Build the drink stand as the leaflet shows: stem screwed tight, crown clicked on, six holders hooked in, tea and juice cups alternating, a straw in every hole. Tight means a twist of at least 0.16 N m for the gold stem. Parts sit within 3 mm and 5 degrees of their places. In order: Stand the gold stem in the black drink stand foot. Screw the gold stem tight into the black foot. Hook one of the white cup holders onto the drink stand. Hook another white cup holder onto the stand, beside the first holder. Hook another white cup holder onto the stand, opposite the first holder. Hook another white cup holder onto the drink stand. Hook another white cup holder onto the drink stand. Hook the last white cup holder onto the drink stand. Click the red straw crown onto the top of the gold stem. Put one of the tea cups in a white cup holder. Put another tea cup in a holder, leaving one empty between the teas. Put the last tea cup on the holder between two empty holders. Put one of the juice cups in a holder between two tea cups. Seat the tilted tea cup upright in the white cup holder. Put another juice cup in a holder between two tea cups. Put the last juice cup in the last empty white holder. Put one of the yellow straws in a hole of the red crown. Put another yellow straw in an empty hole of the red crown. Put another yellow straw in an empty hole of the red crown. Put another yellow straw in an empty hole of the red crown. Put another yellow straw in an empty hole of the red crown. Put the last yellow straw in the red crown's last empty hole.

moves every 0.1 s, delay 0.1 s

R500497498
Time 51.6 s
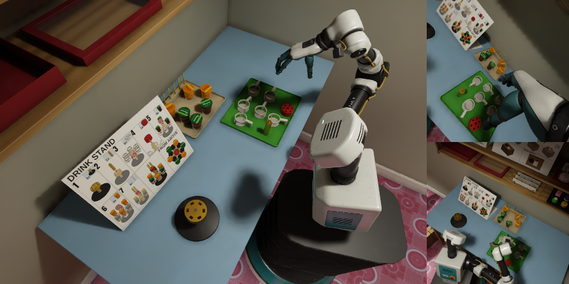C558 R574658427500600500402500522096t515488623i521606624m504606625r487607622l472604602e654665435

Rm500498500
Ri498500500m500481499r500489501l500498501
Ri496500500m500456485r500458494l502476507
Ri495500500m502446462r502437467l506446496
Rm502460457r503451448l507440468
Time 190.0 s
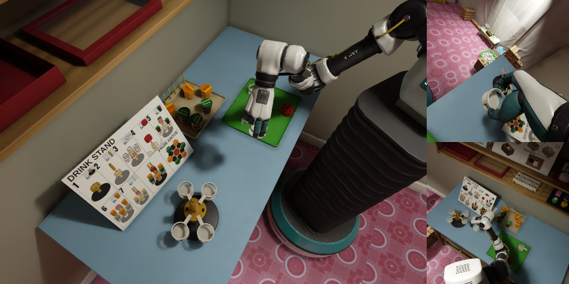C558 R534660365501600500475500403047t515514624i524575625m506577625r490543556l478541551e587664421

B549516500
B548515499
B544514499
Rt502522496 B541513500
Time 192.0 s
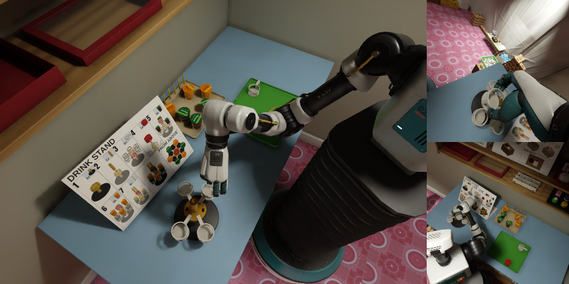C558 R503676324500600500497500400047t516514624i524575625m506577625r490543556l478541551e562669377

R503543478500482501500
R502536482500486501500
R502528487500490501500
R502519493500494501500
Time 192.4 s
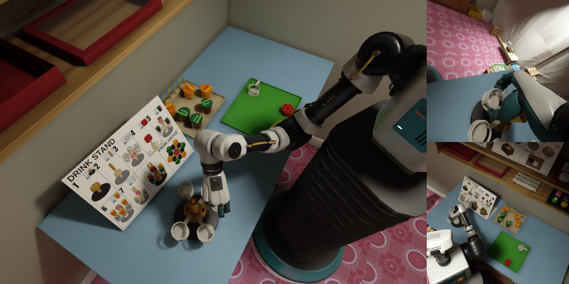C558 R504694315500600500521500402047t516514624i524575625m506577625r490543556l478541551e566670366

R502512497
hold
R501501500
hold
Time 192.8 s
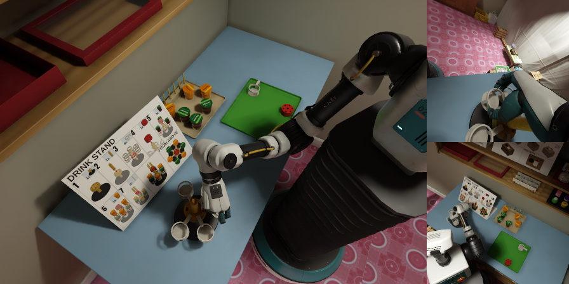C558 R504700313500600500526500403047t516514624i524575625m506577625r490543556l478541551e566670364

hold
hold
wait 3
R503500499499496501500
R504503498499494502500
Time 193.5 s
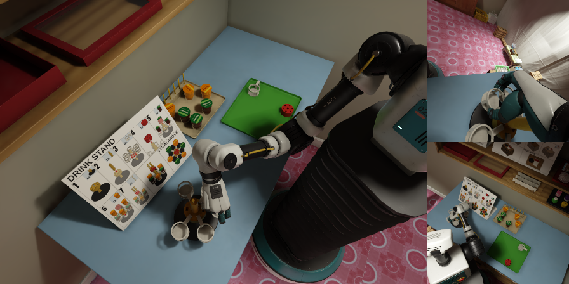C558 R504701313500600500526500403047t516514624i524575625m506577625r490543556l478541551e566670364

R503505499499495502500
R502505499
R501504500
R502504499
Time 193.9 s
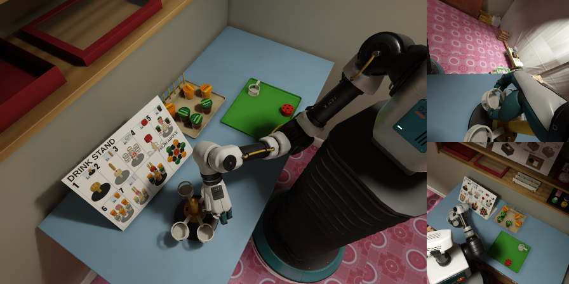C558 R505703313498600499532499405047t516514624i524575625m506577625r490543556l478541551e567670364

R501504500500500499500
R501503499
R500501499500500499500
hold
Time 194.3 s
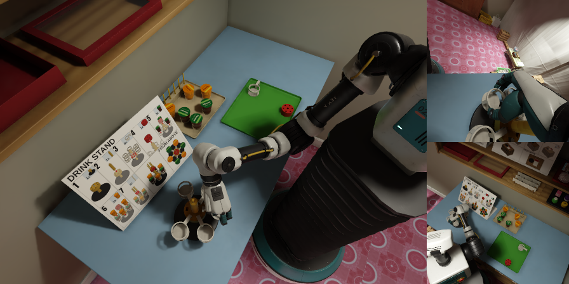C558 R505705313499600499532499405047t516514624i524575625m506577625r490543556l478541551e567670364

hold
Rt500522496
hold
R502499500
hold
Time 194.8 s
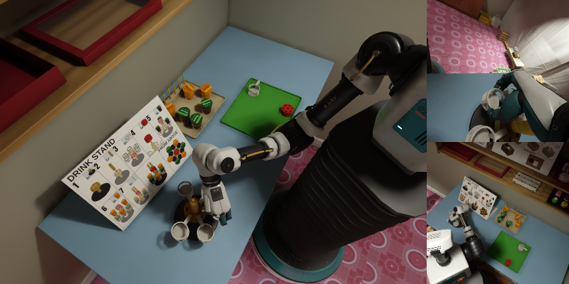C558 R505705313499600499531499405047t516514624i524575625m506577625r490543556l478541551e567670363

R502500500500499499500
R501501500500499498500
R501503500500500497500
R501504499499500497500
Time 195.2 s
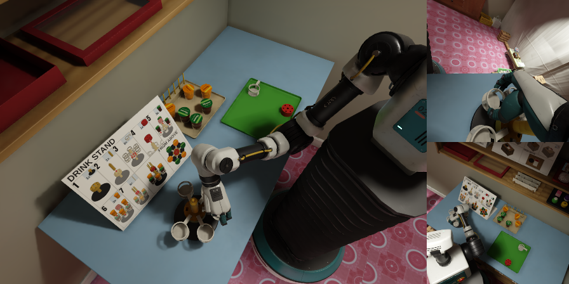C558 R505706313501600499532498405047t516514624i524575625m506577625r490543556l478541551e566670363

R501505499499500497500
R501505500500500497500
R501505500500500497500
R500497499500500500500
